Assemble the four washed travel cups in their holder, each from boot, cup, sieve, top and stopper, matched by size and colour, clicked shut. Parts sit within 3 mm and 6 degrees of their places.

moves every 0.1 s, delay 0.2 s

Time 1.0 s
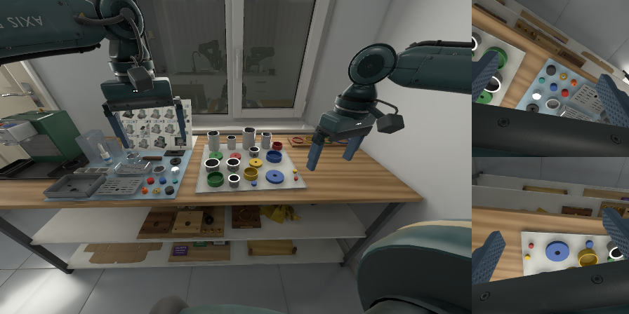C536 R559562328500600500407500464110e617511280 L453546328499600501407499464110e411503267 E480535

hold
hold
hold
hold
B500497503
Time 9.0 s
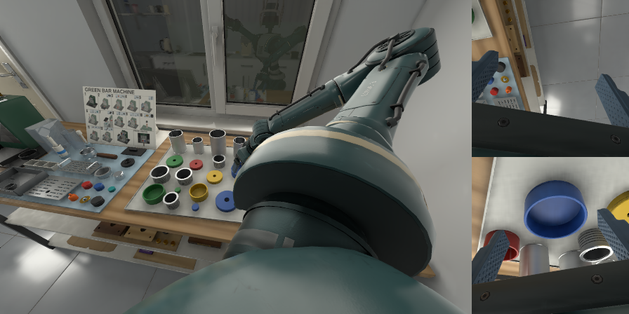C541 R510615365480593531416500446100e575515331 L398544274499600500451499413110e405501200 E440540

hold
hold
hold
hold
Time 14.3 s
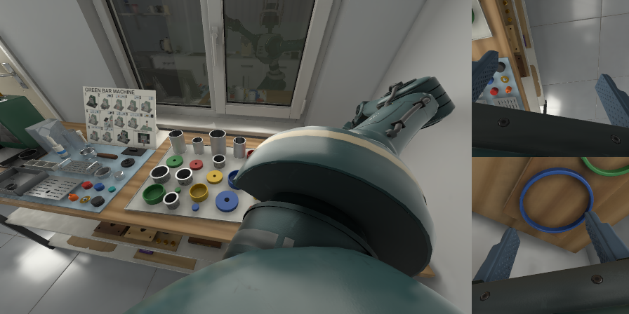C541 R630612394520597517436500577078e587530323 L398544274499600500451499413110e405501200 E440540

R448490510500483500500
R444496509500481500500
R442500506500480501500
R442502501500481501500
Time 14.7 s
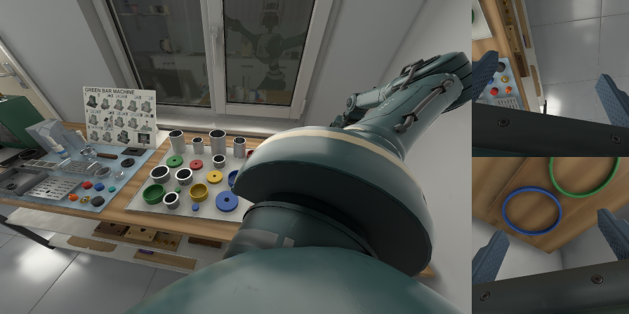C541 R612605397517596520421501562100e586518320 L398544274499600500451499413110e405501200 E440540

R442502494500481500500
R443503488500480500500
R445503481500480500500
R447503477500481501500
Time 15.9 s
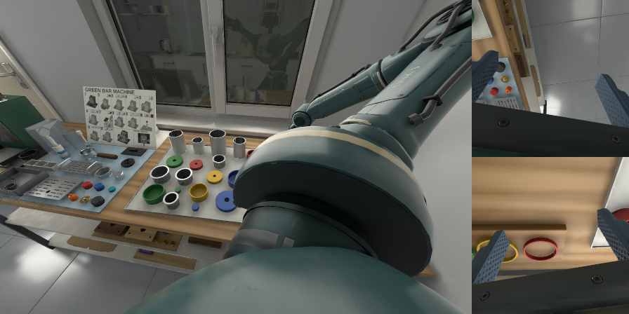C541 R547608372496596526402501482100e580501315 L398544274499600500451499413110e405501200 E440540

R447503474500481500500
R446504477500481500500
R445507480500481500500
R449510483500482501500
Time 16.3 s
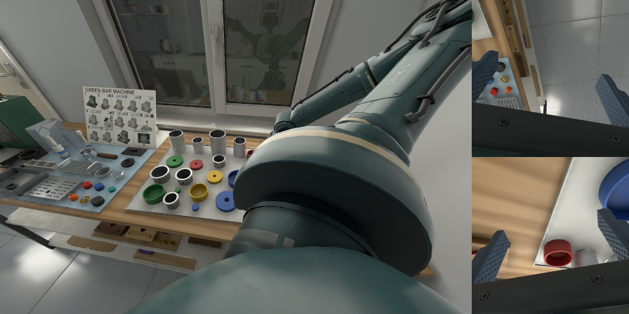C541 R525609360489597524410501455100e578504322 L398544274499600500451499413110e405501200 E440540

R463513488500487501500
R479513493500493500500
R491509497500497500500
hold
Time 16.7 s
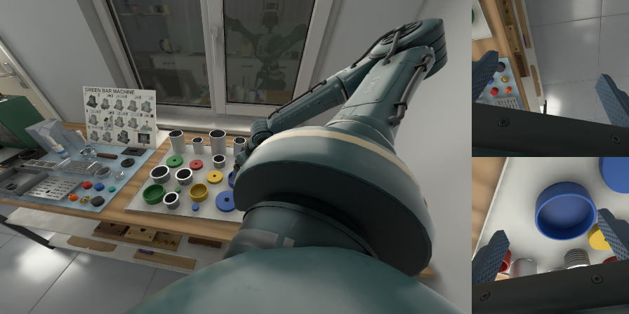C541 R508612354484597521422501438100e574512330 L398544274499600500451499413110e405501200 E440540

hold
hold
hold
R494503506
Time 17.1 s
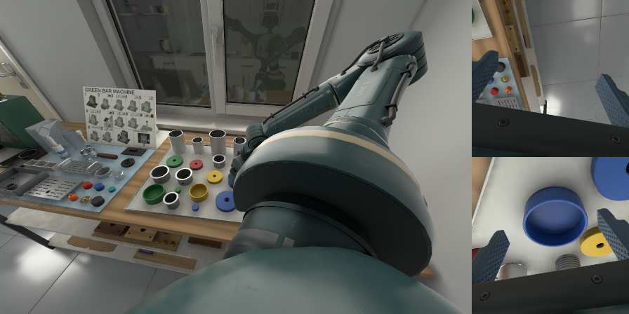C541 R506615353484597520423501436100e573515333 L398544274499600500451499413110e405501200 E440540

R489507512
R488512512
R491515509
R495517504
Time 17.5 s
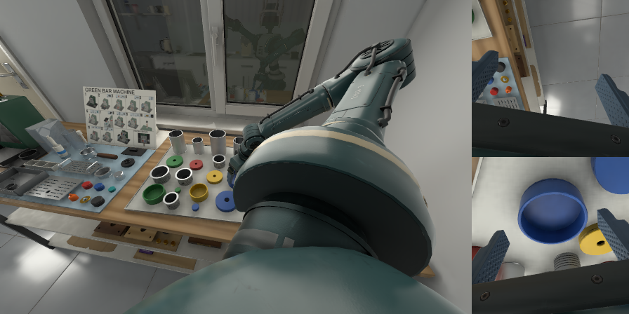C541 R503617356484597520423501436100e571519336 L398544274499600500451499413110e405501200 E440540

R499518501
R500513500
R500505500
hold
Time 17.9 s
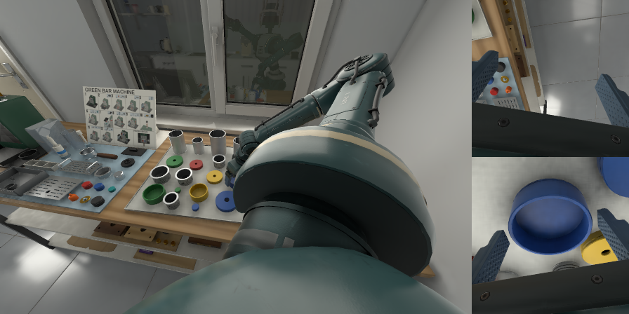C541 R501624357484597520423501436100e569524340 L398544274499600500451499413110e405501200 E440540

R500499500500500500474
hold
hold
hold
hold
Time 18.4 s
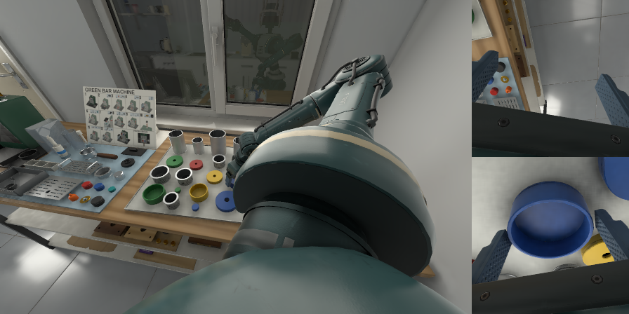C541 R501624358484597520423501436090e569524340 L398544274499600500451499413110e405501200 E440540

hold
R501499500
R503492501500501500500
R508484503500503500500
R523479507500507500500
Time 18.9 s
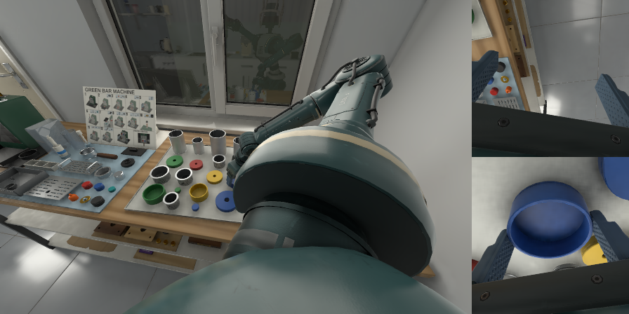C541 R501624358484597520423501436085e569524340 L398544274499600500451499413110e405501200 E440540

R539479511500512500500
R550485515500515500500e514468471
R554492517500517500500e512474473
R556496517500518500500e509480477
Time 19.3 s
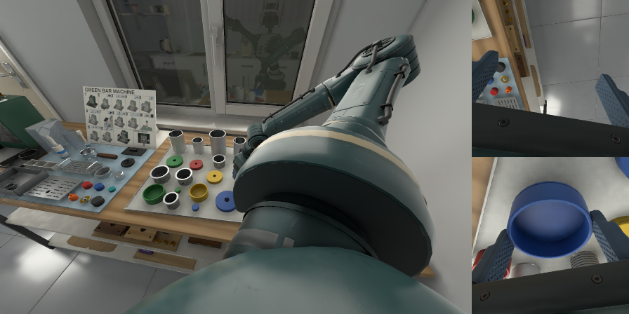C541 R513615361486597522416501446085e574511330 L398544274499600500451499413110e405501200 E440540

R557497517500518500500
R557497516500518500500
R557498517500518499500
R556498517500518499500
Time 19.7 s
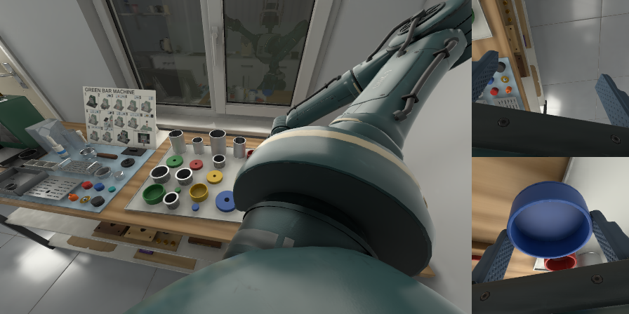C541 R536614369492596525405500469085e577503321 L398544274499600500451499413110e405501200 E440540

R556498516500518500500
R557497516500518500500
R556497516500518500500
R556498516500517500500
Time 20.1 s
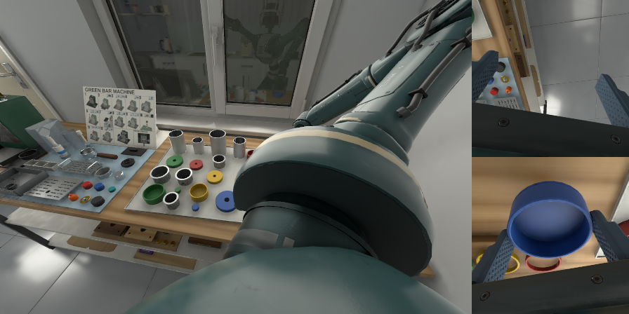C541 R559613376499597526400500495085e581503317 L398544274499600500451499413110e405501200 E440540

R556498516500518499500
R556497516500518499500
R556497516500518499500
R556498515500518500500
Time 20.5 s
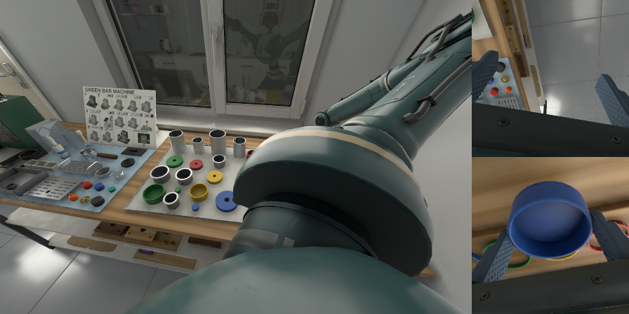C541 R579612382504597525402500517085e584507315 L398544274499600500451499413110e405501200 E440540

R556498515500518500500
R555498516500518500500
R556498516500518499500
R555501515500517499500
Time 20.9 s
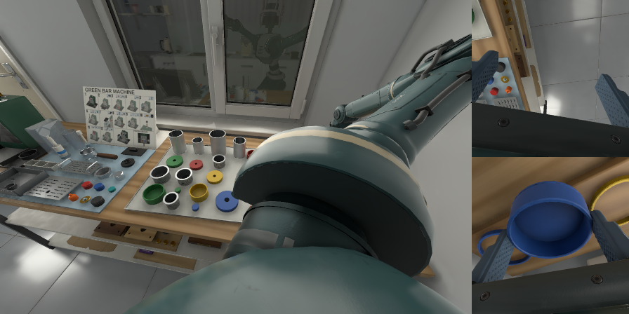C541 R603611389511597523409500542085e588515315 L398544274499600500451499413110e405501200 E440540

R551505514501516499500
R537509511501512499500
R521511507500507499500
R509508503
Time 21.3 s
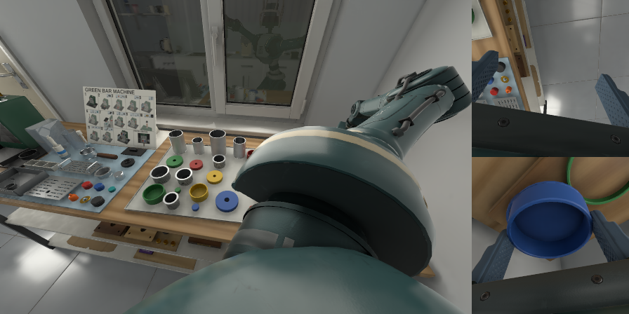C541 R627612396516597520424500565085e587532324 L398544274499600500451499413110e405501200 E440540

hold
hold
hold
R499504501
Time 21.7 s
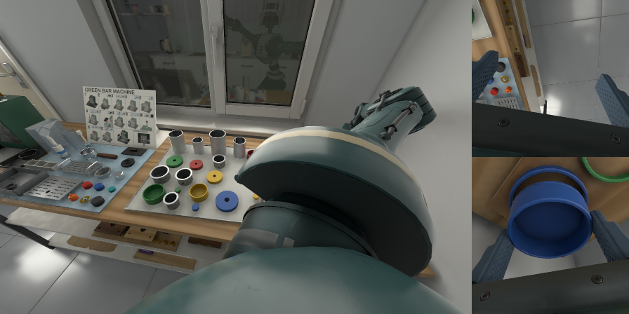C541 R631615397518597519426501568085e585535326 L398544274499600500451499413110e405501200 E440540

R499508501
R499510501
R500510500
R500510500
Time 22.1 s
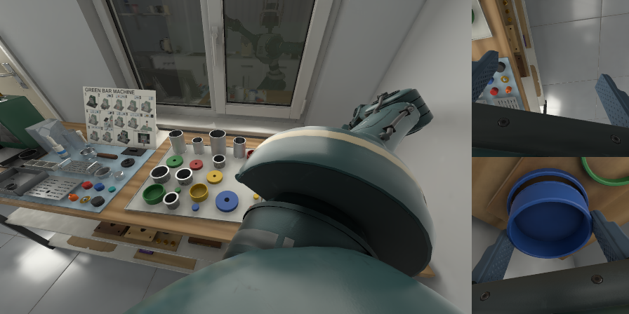C541 R630617398518597519426501568085e585537327 L398544274499600500451499413110e405501200 E440540

R500510500
R500506500
hold
R500502500
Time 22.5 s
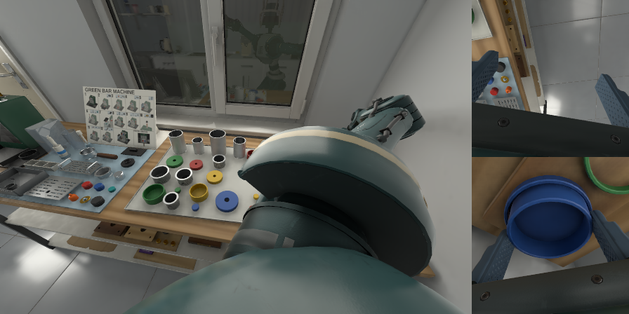C541 R631621398518597519426501568085e585540327 L398544274499600500451499413110e405501200 E440540

hold
R500500500
hold
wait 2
R500501500500500500511
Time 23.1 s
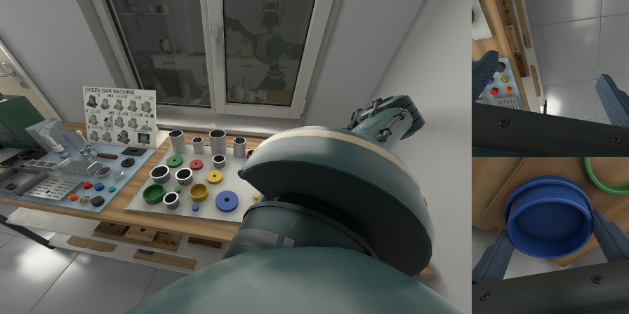C541 R630621398518597519426501568085e585540327 L398544274499600500451499413110e405501200 E440540

hold
hold
hold
R500499500
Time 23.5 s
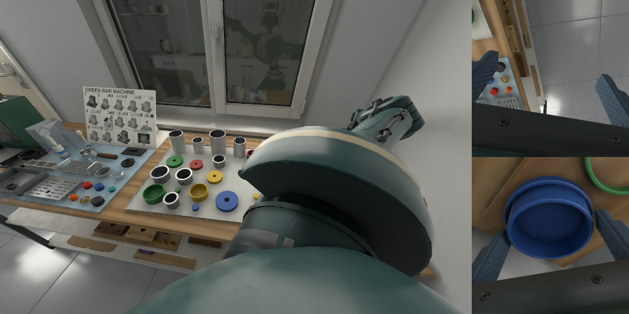C541 R631621398518597519426501568096e585540327 L398544274499600500451499413110e405501200 E440540

R500492500
R499483499
R493470497500499501500
R485460495500497501496
R472465493499493500500
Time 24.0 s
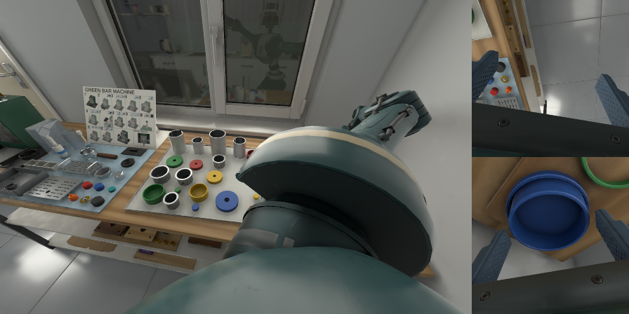C541 R629615397518597519426500567096e586534325 L398544274499600500451499413110e405501200 E440540

R459479490498490499500
R449493487498488500500
R445499485498487500500
R443502484498487501500
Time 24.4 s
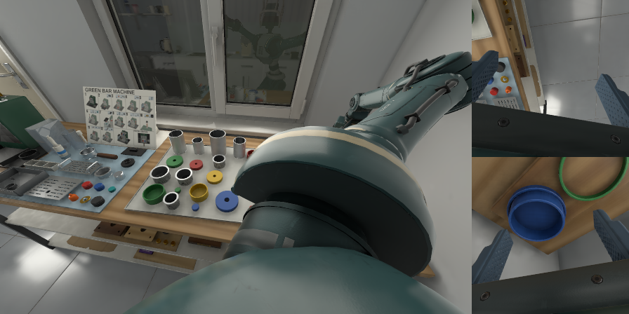C541 R614604393516597519418503557092e587517318 L398544274499600500451499413110e405501200 E440540

R441503485497487501500e490475496
R441502485497487500500
R442502484497486500500
R443502484498486501500
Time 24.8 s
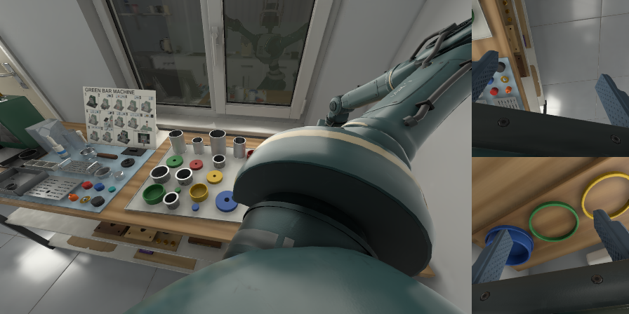C541 R593605387513597518410504543092e585509316 L398544274499600500451499413110e405501200 E440540

R442503484498486501500
R442502485498487500500
R442502484497487500500
R442502484497487500500
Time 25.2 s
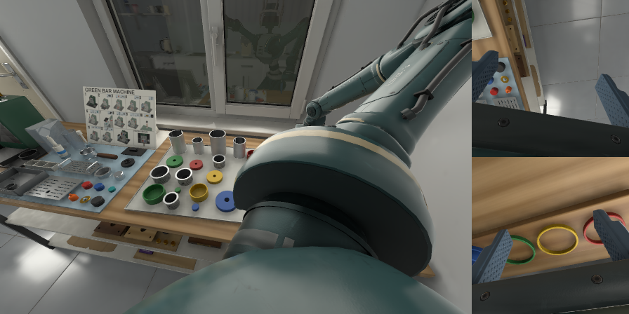C541 R566606379510598517403506522092e578500318 L398544274499600500451499413110e405501200 E440540

R442503484497487500500
R442503484497486500500
R442502484498486501500
R442502484498487501500
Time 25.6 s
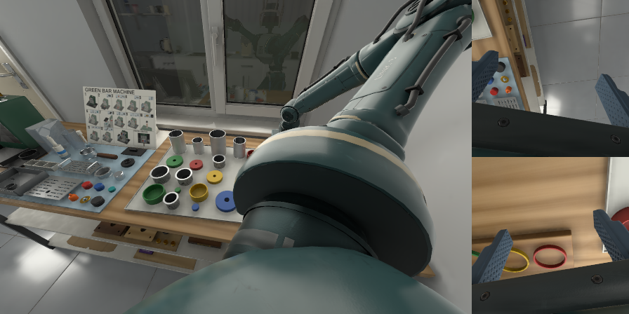C541 R545607373507599515400507505092e574499321 L398544274499600500451499413110e405501200 E440540

R442502484498487500500
R442502484497487500500
R442502484497487500500
R442502484497486500500
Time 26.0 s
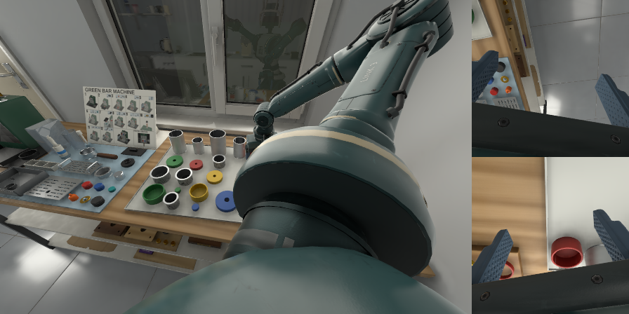C541 R522607366505599514401507486092e569503329 L398544274499600500451499413110e405501200 E440540

R442502484498486500500
R444502485498487500500
R446503485498488501500
R448503485497488501500e476592519
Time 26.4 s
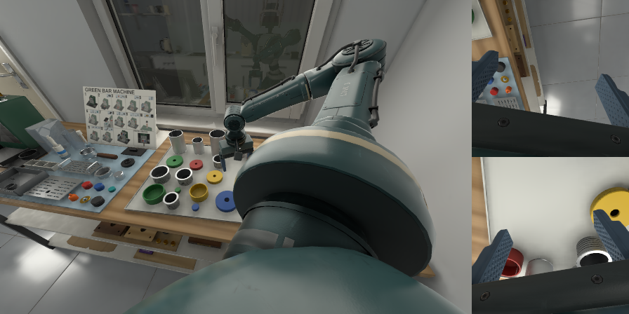C541 R498608359503599511406506466092e564517341 L398544274499600500451499413110e405501200 E440540

R449503485497489500500e464591512
R446502484498488500500
R444502483498487500500
R443502483498486500500
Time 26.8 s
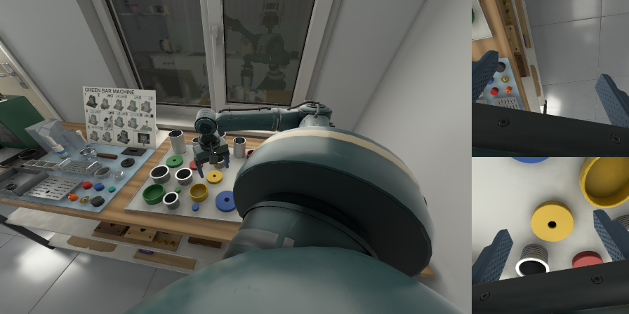C541 R473609352501600507414504449092e548560350 L398544274499600500451499413110e405501200 E440540

R442502482498486500500e439522500
R442502482498486500500e440507500
R443502483498487500500e443500498
R443505484498487500500e444502492
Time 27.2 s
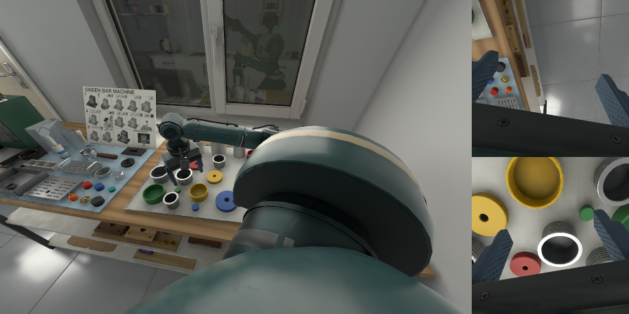C541 R453609345500600504424503435092e529571349 L398544274499600500451499413110e405501200 E440540

R444507484498487500500
R452510486498489500500
R467513490498492501500
R483513495499496501500
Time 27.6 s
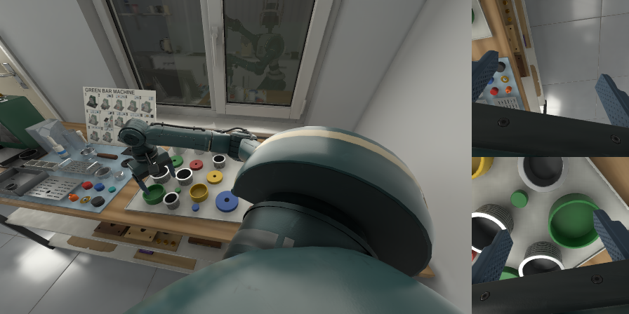C541 R427612338501600501439502420092e500572344 L398544274499600500451499413110e405501200 E440540

R494508499
hold
hold
hold
